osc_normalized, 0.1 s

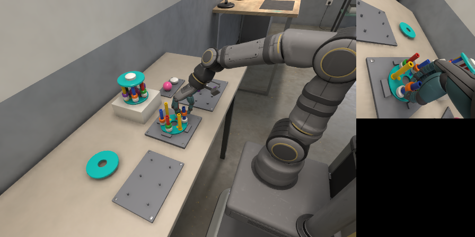R 408 -21 75, 0 0 -100, 85 52 0, 19, tips 13 23 105, 18 55 105, 3 54 105. Base. Camera 163 454 545, 36 -63 -68, -90 -44 -7

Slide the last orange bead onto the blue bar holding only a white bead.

[-0.001, -0.001, -0.014, 0.000, 0.000, 0.000, 0.91, 0.000, 0.000, 0.000, 0.000, 0.000, 0.000, 0.000, 0.000, 0.000, 0.000, 0.000, 0.000]
